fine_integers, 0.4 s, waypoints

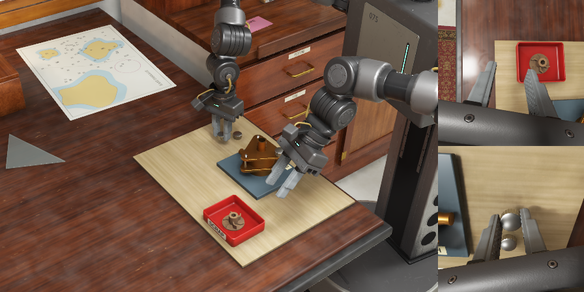R 536 -135 46, 0 1 -100, 45 -89 0, 25. L 592 245 181, 56 -2 -83, -3 -100 0, 37. Base. Camera 1146 1081 1065, -35 -71 -62, -90 44 1
53613,-13517,4558,-30516,-7226,-40,2504,59196,24530,18076,29956,-483,9210,3714,0,0,0

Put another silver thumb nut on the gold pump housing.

53652,-11498,12005,-25300,-18516,-37,1598,59128,24562,18109,29950,-481,9221,3714,1,0,-1
